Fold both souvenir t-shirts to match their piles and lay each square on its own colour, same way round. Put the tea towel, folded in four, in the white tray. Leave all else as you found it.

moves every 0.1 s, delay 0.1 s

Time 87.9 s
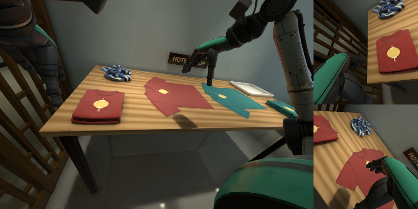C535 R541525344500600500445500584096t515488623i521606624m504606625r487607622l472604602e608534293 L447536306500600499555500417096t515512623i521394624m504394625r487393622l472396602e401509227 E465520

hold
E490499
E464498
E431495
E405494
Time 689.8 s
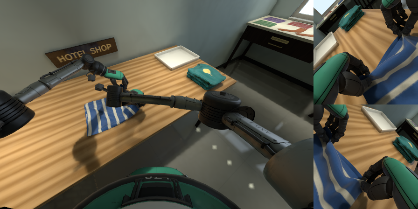C553 R471610338497600507546495589000t517548621i520560626m504557625r487552622l472554609e545562296 L445612368508600498405507470000t518454622i522440625m503442625r487446621l473444609e399553284 E500548

R498492499501498499500e499490505 L496492498501498499500r500501500l500501500
R499496499 L498497498
Lt501478488i499518493
Lm501508496
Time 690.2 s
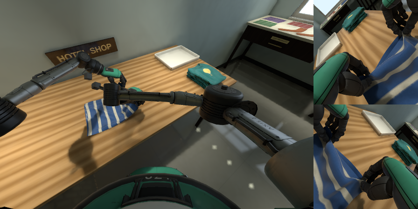C553 R471608338498600508545493589000t517548621i520560626m504557625r487552622l472554609e545559297 L444610367509600499405508469000t517455622i522441625m504443625r487447621l473445609e397552283 E500548

L501500500
hold
hold
R497493498501499499500 L496493498500499499500
R494485497 L492485496501498499500
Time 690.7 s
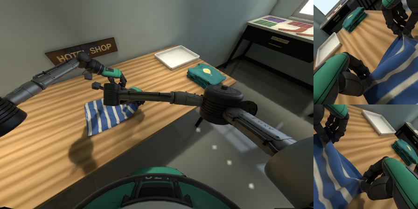C553 R471608338498600508545493589000t517548621i520560626m504557625r487552622l472554609e544559297 L445609367509600499405508469000t518455622i522441625m504443625r487447621l473445609e397552282 E500548

R490475495502497498500e491480506 L487476493502496499500
R489469495502496497500e490473508 L484470491502495498500
R491464496503495496500e491475507 L485466491502494497500
R494464497503494496500e494474507 L488466491502493497500
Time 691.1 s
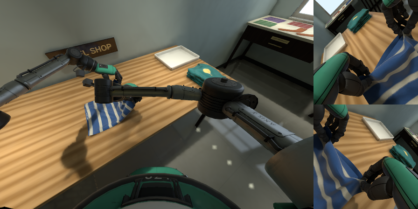C553 R467597336501599511540489591000t517548621i520560626m504557625r487552622l472554609e541550300 L439599364511599503408511463000t518455622i522441625m504443625r487447621l473445609e389548276 E500548

R497463500504493495500e499468507 L492464493503492496500
R501462502504492495500e503469506 L495464495504492496500
R504463503505490496500e509466506 L497464495505491496500
R507464505506490496500e512466505 L499465494505490495500
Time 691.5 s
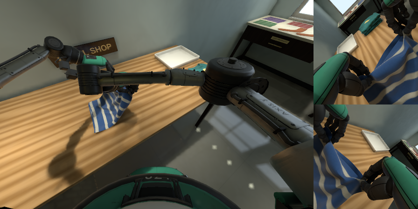C553 R466581336506598517529482594000t517548621i520560626m504557625r487552622l472554609e542536303 L436584362516598510414518453000t518455622i522441626m504443625r487447621l473445609e382543268 E500548

R510465507506490496500e516472504 L500466494506490495500
R511465508505489496500e521478503 L501467495506489496500
R514467510506489496500e523482502 L503469496506489496500
R516468512506490497500e525481500 L506469498506490496500
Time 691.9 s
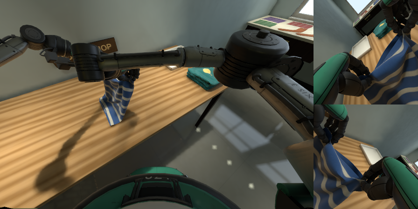C553 R470565340509596527512472595000t517548621i520560626m504557625r487552622l472554609e550526304 L436569360519596521423528442000t518455622i522441626m504443625r487447621l473445609e377538260 E500548

R519472514505491497500 L511471501506491497500
R521474516505491498500 L516473504505492498500
R523477518505492498500 L519477507505492498500
R524478519505492498500 L520477509505492498500
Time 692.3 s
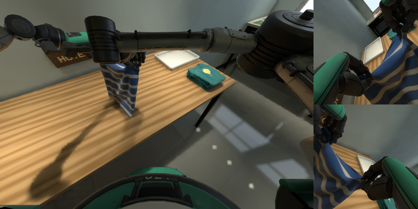C553 R478554347508593536498464593000t517548621i520560626m504557625r487552622l472554609e562521304 L441558361520593531433536435000t518455622i522441626m504443625r487447621l473445609e377536260 E500548

R524479519505492499500 L522479510504492498500
R525480519505492499500 L522480510504493498500
R526481520504493499500 L523481509504493499500
R526482521504493499500 L523482510504492499500
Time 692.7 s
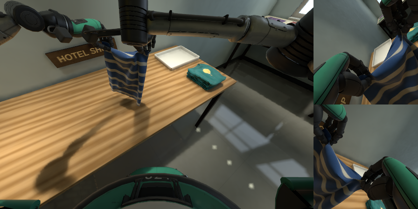C553 R489545355506590543487458590000t517548621i520560626m504557625r487552622l472554609e576519300 L450549366518590539441542431000t517455622i522441626m504443625r487447621l473445609e379536266 E500548

R526482521504493499500 L523482511504492499500
R526483521504492500500 L523483511504493499500
R526484522503492500500l500499500 L524484511504493500500
R527485522503493500500 L525485512504492500500e516496522
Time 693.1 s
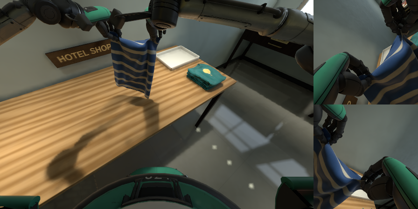C553 R500538364502588548476454585000t517548621i520560626m504557625r487552622l472554609e588519295 L460542371515588546450546427000t517455622i522441626m504443625r487447621l473445609e385535274 E500548

R527486523503493500500 L526485513504493499500
R526487523503493500500 L526486513503493499500
R526488524503493500500 L526488514503493500500
R526489523503494500500 L526489514503494500500
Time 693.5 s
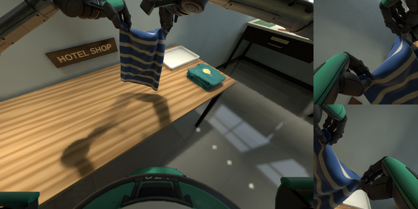C553 R511532374497586552467450580000t517548621i520560626m504557625r487552622l472553609e596520291 L471536377510586551458550424000t517455622i522441626m504443625r487447621l473445609e394534285 E500548

R522492519502495500500 L521492512502495500500
R516494514502497500500 L515495508501496500500
R508496507501498501500 L508497504
hold
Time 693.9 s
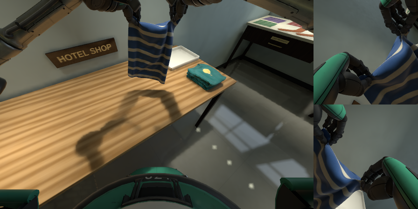C553 R519529382494584554462448577000t517548621i520560626m504557625r487552622l472553609e599521289 L479533382507584553463552423000t517455622i522441626m504443625r487447621l473445609e401533290 E500548

hold
hold
hold
hold
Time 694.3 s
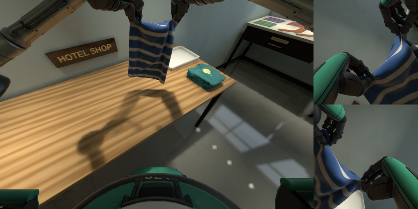C553 R519529382493584554462448577000t517548621i520560626m504557625r487552622l472553609e599521289 L479533382507584554463552423000t517455622i522441626m504443625r487447621l473445609e401533291 E500548

hold
hold
hold
hold
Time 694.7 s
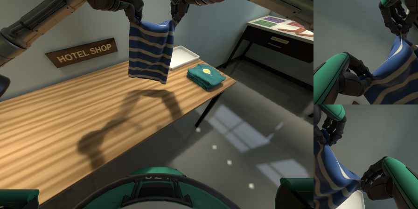C553 R519529382493584554462448577000t517548621i520560626m504557625r487552622l472553609e599521289 L479533382507584554463552423000t517455622i522441626m504443625r487447621l473445609e401533290 E500548

hold
R500500500
hold
hold
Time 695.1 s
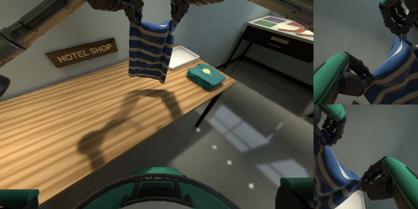C553 R519529382493584554462448577000t517548621i520560626m504557625r487552622l472553609e599521289 L479533382507584554463552423000t517455622i522441626m504443625r487447621l473445609e401533290 E500548

hold
hold
hold
hold
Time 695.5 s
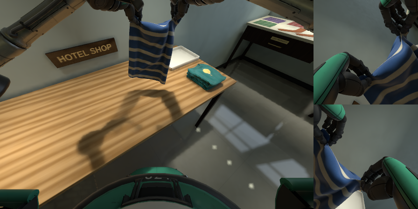C553 R519529382493584554462448577000t517548621i520560626m504557625r487552622l472553609e599521289 L479533382507584554463552423000t517455622i522441626m504443625r487447621l473445609e401533290 E500548

hold
hold
hold
hold
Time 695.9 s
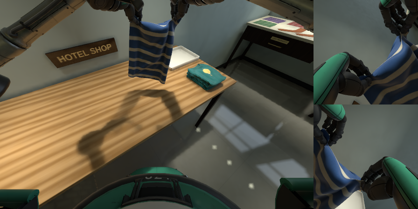C553 R519529382493584554462448577000t517548621i520560626m504557625r487552622l472553609e599521289 L479533382507584554463552423000t517455622i522441626m504443625r487447621l473445609e401533290 E500548

hold
hold
hold
hold
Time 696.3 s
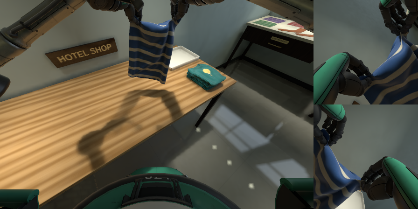C553 R519529382493584554462448577000t517548621i520560626m504557625r487552622l472553609e599521289 L479533382507584554463552423000t517455622i522441626m504443625r487447621l473445609e401533290 E500548

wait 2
R500497501 L500498501501500500500
R500494503501500500500 L500497503
R500491505 L499497505501500500500
R501490506502500500500 L499496506502500501500
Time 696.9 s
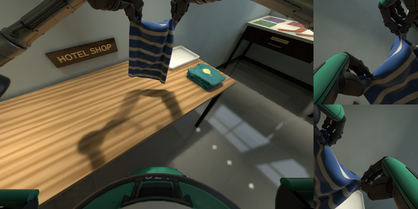C553 R519527383493584554462448576000t517548621i520560626m504557625r487552622l472553609e598520289 L479532383507584554463553423000t517455622i522441626m504443625r487447621l473445609e401533291 E500548

R501489507 L499495507
R501489507502500499500 L500495507502500500500
R501489507502500500500 L500496507502500500500
R501489507502500500500e497493501 L500496506502500500500
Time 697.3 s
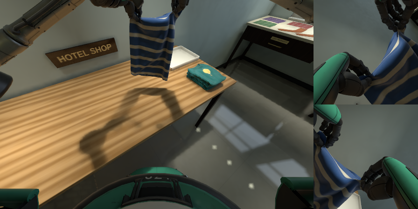C553 R519523386494582556462446575000t517548621i520560626m504557625r487552622l472553609e596519290 L479530386506582556463554425000t517455622i522441626m504443625r487447621l473445609e403533292 E500548

R501490506502501500500 L499496505
R501493504 L499497504501500500500
R500496502501500500500 L499498502
hold
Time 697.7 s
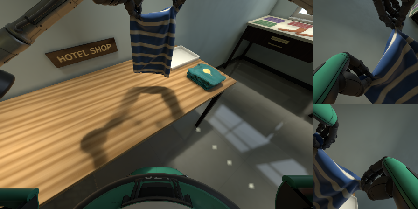C553 R520519388494581558463444574000t517548621i520560626m504557625r487552622l472553609e595517290 L479529388506581558463556426000t517455622i522441626m504443625r487447621l473445609e404533292 E500548

hold
hold
hold
hold
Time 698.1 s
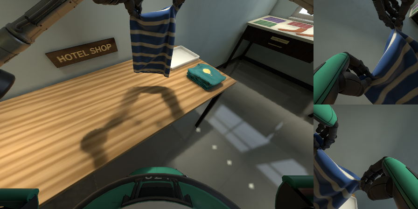C553 R520519388494581558462444574000t517548621i520560626m504557625r487552622l472553609e595517291 L478529388506581558463556426000t517455622i522441626m504443625r487447621l473445609e404533292 E500548

L499500500
hold
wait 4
B501497501
B503493503
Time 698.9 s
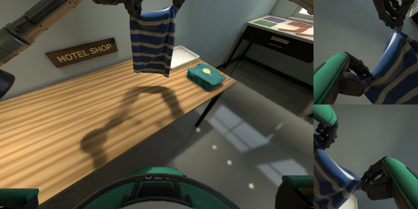C553 R520519388494581558462444574000t517548621i520560626m504557625r487552622l472553609e596517291 L478529388506581558463556426000t517455622i522441626m504443625r487447621l473445609e404533292 E500548

B505487506
B506481509
B508475512
B511469514
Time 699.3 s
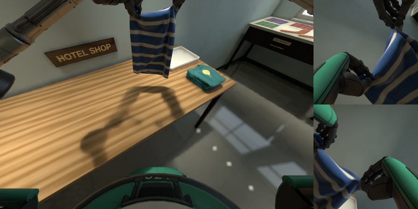C553 R520519388494581558462444574000t517548621i520560626m504557625r487552622l472553609e596517291 L478529388506581558463556426000t517455622i522441626m504443625r487447621l473445609e404533292 E500548

B513464517
B515459519
B517455521
L501500500 B518450523
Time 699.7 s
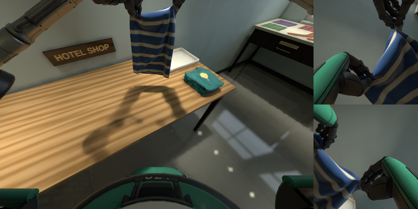C553 R520519388494581558462444574000t517548621i520560626m504557625r487552622l472553609e596517291 L478529388506581558463556426000t517455622i522441626m504443625r487447621l473445609e404533292 E500548

B519446525
B521442527
B523439528
B524436530
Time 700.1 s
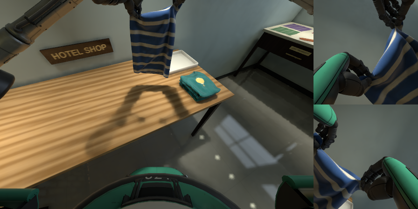C552 R520519388494581558462444574000t517548621i520560626m504556625r487552622l472553609e596517291 L478529388506581558463556426000t517455622i522441626m504443625r487447621l473445609e404533293 E500548

B525434531
B525432532
B526431532
R501499499 B526430532
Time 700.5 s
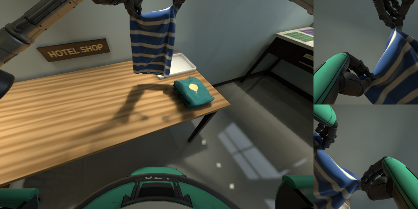C553 R520519388494581558462444574000t517548621i520560626m504556625r487552622l472553609e595517291 L478529388506581558463556426000t517455622i522441626m504443625r487447621l473445609e403533292 E500548

B526429533
B526429533
Rm500492496 B526430533
B526431532
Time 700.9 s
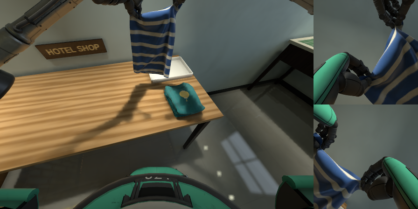C553 R520519388494581558462444574000t517548621i520560626m504556625r487552622l472553609e595517291 L478529388506581558463556426000t517455622i522441626m504443625r487447621l473445609e403533292 E500548

B525433531
Rt502520490 B524435530
B523438529
B522440528
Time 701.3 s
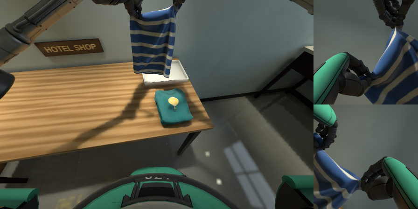C553 R520519388494581558462444574000t517548621i520560626m503555625r487552622l472553609e595517290 L478529388506581558463556426000t517455622i522441626m504443625r487447621l473445609e403533292 E500548

Rt502520489i500480492r500499500 B521444526
B520447524
B518452522
Rm501493497 B516456521
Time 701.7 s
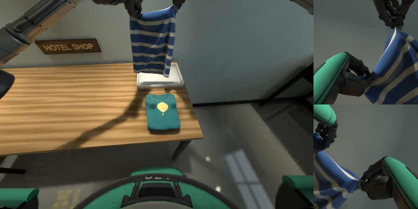C553 R520519388494581558462444574000t517548621i521560626m504555624r487551622l472553609e595517290 L478529388506581558463556426000t517455622i522441626m504443625r487447621l473445609e403533292 E500548

B514461518
B512466515
B510472513
B508478511
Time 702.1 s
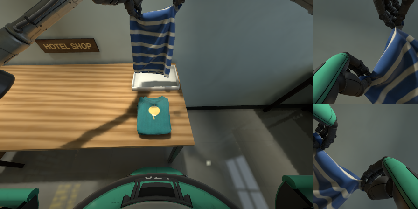C553 R520519388494581558462444574000t517548621i521560626m504555625r487551622l472553609e595517290 L478529388506581558462556426000t517455622i522441626m504443625r487447621l473445609e403533292 E500548

Lt502478489 B506483508
B503489505
Lr500501500 B501495502
hold
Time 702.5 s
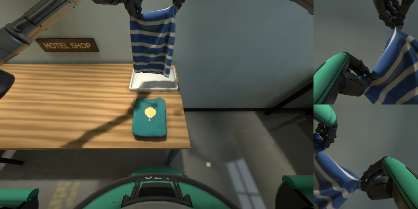C553 R520519388494581558462444574000t517548621i521560626m504555625r487551622l472553609e595517290 L478529388506581558462555426000t517454622i522441626m504443625r487447621l473445609e403533292 E500548

hold
Ll500501500
Lm500509496
hold
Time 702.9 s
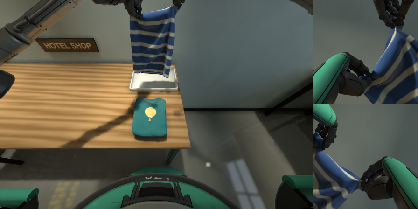C553 R520519388494581558462444574000t517548621i521560626m504555625r487551622l472553609e596517290 L478529388506581558463556426000t517454622i522441626m504443625r487448621l472446609e404533292 E500548

hold
hold
hold
hold
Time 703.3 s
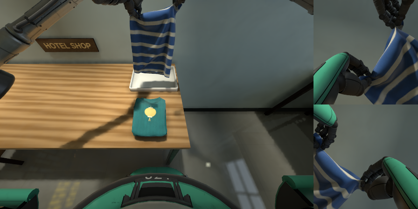C553 R520519388494581558462444574000t517548621i521560626m504555625r487551622l472553609e596517290 L478529388506581558463556426000t517454622i522441626m504443625r487448621l472446609e403533292 E500548

hold
hold
hold
hold
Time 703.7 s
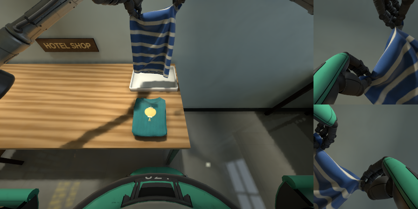C553 R520519388494581558462444574000t517548621i521560626m504555625r487551622l472553609e595517290 L478529388506581558463556426000t517454622i522441626m504443625r487448621l472446609e403533292 E500548

hold
hold
hold
hold
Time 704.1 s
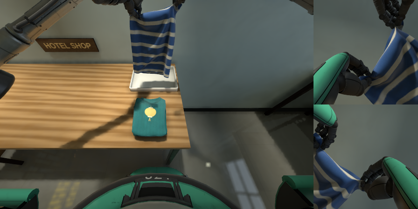C553 R520519388494581558462444574000t517548621i521560626m504555625r487551622l472553609e596517290 L478529388506581558463556426000t517454622i522441626m504443625r487448621l472446609e403533292 E500548

hold
hold
hold
hold
R500504500e498514504 L500504500e503512502
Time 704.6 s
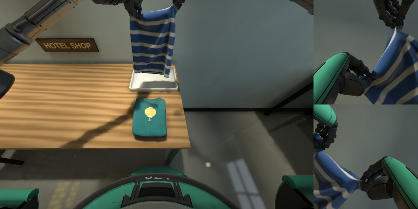C553 R520519388494581558462444574000t517548621i521560626m504555625r487551622l472553609e596517290 L478529388506581558463556426000t517454622i522441626m504443625r487448621l472446609e403533292 E500548

R500512501e496535509 L500512501e507531506
R500523502e494552513 L500523502499500500500e510546508
R501528503499500500500e493558513 L500529502e510551508
R501528502e492556511 L500528502e510550507
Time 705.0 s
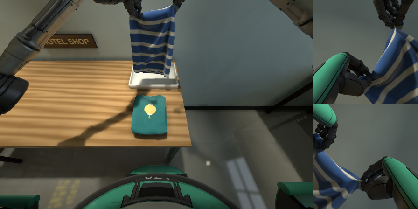C554 R520520386494582558462445574000t517548621i521560626m504555625r487551622l472553609e593529292 L478530386506582557462555425000t517454622i522441626m504443625r487448621l472446609e407542292 E500548

R500523500e492548510 L499523500e509543507
R501518498e491544510 L500518498t502477488e509539507
R500512497e489541511 L499513498e511536508
R501506498501500500500e488535510 L500507498e512531509
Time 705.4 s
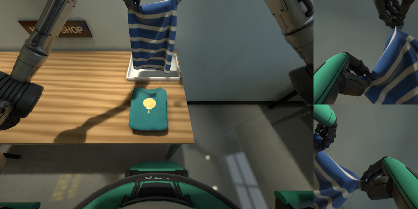C556 R520519382494582557462445574000t517548621i521560626m504555625r487551622l472553609e589538293 L478529382506582557462555426000t517454622i522441626m504443625r487448621l472446609e411550291 E500548

R501499499e491519506 L500499499e509516505
hold
R500496497 L499497498
hold
